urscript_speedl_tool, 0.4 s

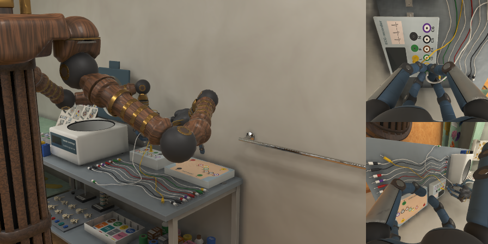R -53 484 1645, -52 70 49, 13 -50 86, 12, tips 0 -16 163, 146 0 157, 1 16 163, -146 0 158. L -220 605 2096, 0 100 -1, 3 -1 -100, 5, tips 0 13 178, 12 0 178, 0 -12 178, -13 -2 178. Base. Camera 755, 0 24 97, 100 1 0

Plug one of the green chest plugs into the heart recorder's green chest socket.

speedl(in_tool([0.000, 0.000, 0.000, 0.00, 0.00, 0.00]), a=5) # right
rq_move(239) # right
set_thumb([0.000, 0.000, 0.000]) # right
set_index([0.000, 0.000, 0.000]) # right
set_middle([0.000, 0.000, 0.000]) # right
set_ring([0.000, 0.000, 0.000]) # right
speedl(in_tool([0.001, -0.002, 0.046, 0.00, 0.00, 0.00]), a=5) # left
rq_move(255) # left
set_thumb([0.000, 0.000, 0.000]) # left
set_index([0.000, 0.000, 0.000]) # left
set_middle([0.000, 0.000, 0.000]) # left
set_ring([0.000, 0.000, 0.000]) # left
set_base([0.000, 0.000, 0.000])
